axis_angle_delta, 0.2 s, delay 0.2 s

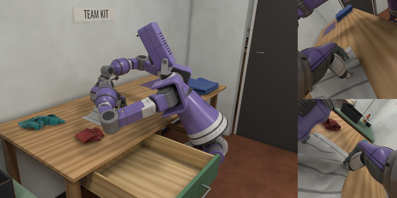R 561 -13 875, 1 3 -100, 36 93 3, 0, tips 15 38 125, 22 50 126, 5 50 126, -13 47 122. L 400 22 848, -1 -2 -100, 31 95 -2, 48, tips 15 -15 124, 21 -78 125, 4 -78 125, -12 -79 121. Base. Camera -69 1446 1491, 19 -92 -35, -98 -21 3

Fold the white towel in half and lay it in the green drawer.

right gripper: 0.1; thumb: 0.4 3.7 -1.9; index: -0.3 -2.2 -1.1; middle: 0.0 -1.0 -0.6; ring: 0.0 0.0 0.0
left position: 0.0 0.0 -2.7; gripper: 4.8; thumb: 0.0 0.0 0.0; index: 0.0 0.0 -0.1; middle: 0.0 0.0 0.0; ring: 0.0 0.0 0.0
base: 0.0 0.0 0.0
